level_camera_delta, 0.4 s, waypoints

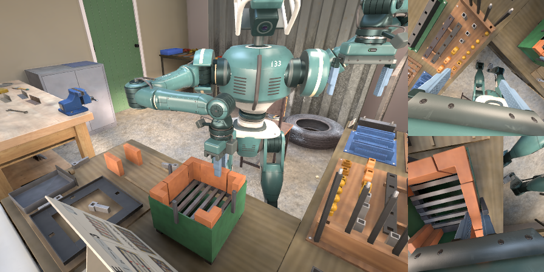R 44 413 542, 0 100 0, 54 0 84, 21. L 407 179 579, 0 100 0, -99 0 14, 110. Base. Camera 574, -1 48 88, 100 2 0

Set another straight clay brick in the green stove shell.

R501501500500500500515 L500500500 B500500500
